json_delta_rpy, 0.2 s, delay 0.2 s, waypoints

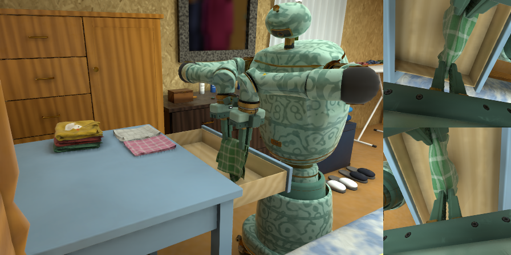R 447 28 870, 0 9 -100, 100 0 0, 6. L 450 125 868, 1 -8 -100, -100 0 -1, 10. Base. Camera 1045 801 1204, -48 -82 -30, -86 51 -1

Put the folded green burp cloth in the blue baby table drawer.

{"right": {"position": {"x": 11.8, "y": -6.5, "z": 26.4}, "rotation": {"roll": 0.0, "pitch": -0.5, "yaw": -0.5}, "grip": 0.07}, "left": {"position": {"x": 11.5, "y": -5.1, "z": 26.4}, "rotation": {"roll": -0.3, "pitch": -0.1, "yaw": -0.3}, "grip": 0.05}, "base": {"forward": 0.2, "left": 0.1, "turn_left": 0.0}}
